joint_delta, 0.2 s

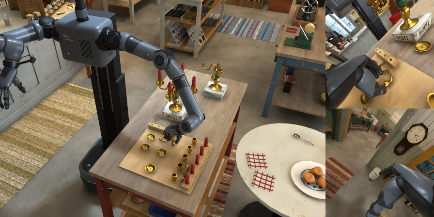R joints 79 44 -46 90 -124 92 -128, 606 -26 425, 0 0 -100, 100 0 0, 96, tips 17 -13 122, 29 106 123, 6 107 125, -18 107 121. L joints 32 89 -104 53 -18 80 8, 254 603 54, -1 -2 -100, 31 95 -3, 31, tips 17 -23 124, 26 -71 125, 6 -71 125, -13 -40 66. Torso joints 793. Base. Camera 1340 952 1205, -73 -27 -63, -35 94 0

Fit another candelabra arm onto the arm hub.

R500500500499500500500500t500500500 L483463498451517514485499t500500500i500501500m500500500r500500500 B500500500
